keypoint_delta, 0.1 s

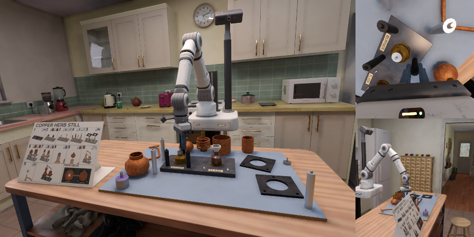R 5 312 836, 0 100 0, -36 0 93, 18. Base. Camera 402, -1 20 98, 100 7 0

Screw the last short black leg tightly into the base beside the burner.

R500499500481500505519500495
